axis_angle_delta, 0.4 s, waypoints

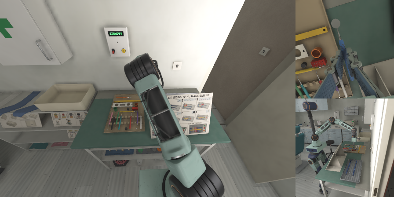R 616 111 115, -1 0 -100, 0 -100 0, 10. Base. Camera 2 132 682, 72 -3 -69, -4 -100 0

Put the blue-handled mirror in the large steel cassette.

position: 4.2 -15.3 -0.9; rotation: 0.13 -0.99 0.01 0.5; gripper: 0.6
base: 0.0 0.0 0.0
